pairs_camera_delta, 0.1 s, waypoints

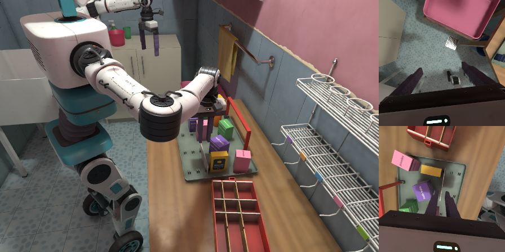R 58 49 876, -2 79 61, -99 9 -15, 21. L -229 -441 1319, -2 79 61, 65 48 -60, 128. Base. Camera 687, 2 -79 -61

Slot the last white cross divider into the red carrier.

R: position x=+1 y=+6 z=+4 rotation rx=+0.0 ry=+0.0 rz=-0.1 | L: position x=+1 y=+1 z=+0 | base forward=+0 left=+0 turn_left=+0.0
